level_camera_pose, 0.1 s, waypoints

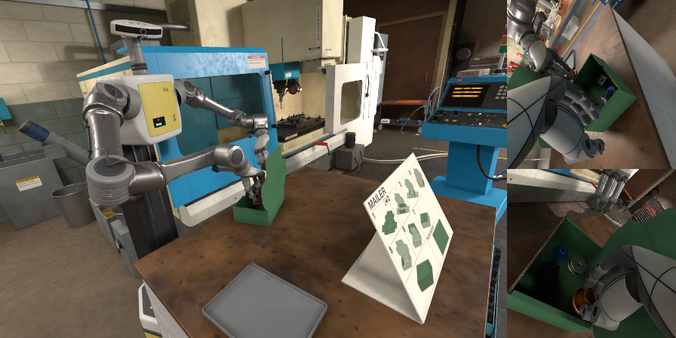R -25 438 829, 16 98 -9, 52 -1 85, 21, tips 16 33 134, 25 69 135, 6 70 135, -11 46 60. L 32 414 1104, 35 93 -13, 37 -1 93, 30, tips 15 -27 134, 25 -74 135, 6 -74 135, -11 -75 132. Base. Camera 1404, -3 36 93, 100 9 0
R494610457516598491552499585021t500500500i500500500m500500500r500500500 L508603526535593487537499593030t500500500i500500500m500500500r500500500 B500500500

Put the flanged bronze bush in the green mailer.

R499620467517598493546498589006t499525491i498487496m500487495r500499501 L508603526535593486537500593031m500501500 B500499500
